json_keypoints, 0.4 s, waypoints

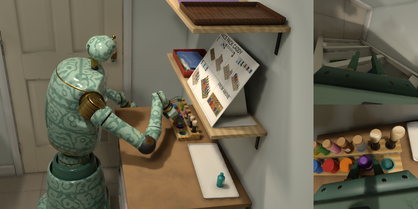R 610 -64 849, 66 12 -74, 16 -99 -2, 33. L 410 333 622, 56 0 -83, 83 0 56, 35. Base. Camera 154 -1751 1896, 16 86 -48, 99 -16 4
{"right": {"points": [530.2, -78.8, 937.4, 605.3, -37.7, 849.2, 613.8, -90.0, 848.0]}, "left": {"points": [342.4, 332.5, 721.4, 432.9, 332.9, 637.9, 387.5, 333.0, 606.8]}, "base": [0.0, 0.0, 0.000]}

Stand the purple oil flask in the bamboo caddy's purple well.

{"right": {"points": [529.5, -78.6, 932.6, 607.3, -53.7, 844.1, 610.5, -73.6, 843.6]}, "left": {"points": [342.3, 332.4, 721.5, 432.8, 332.9, 638.0, 387.4, 332.9, 606.9]}, "base": [0.0, 0.1, 0.000]}
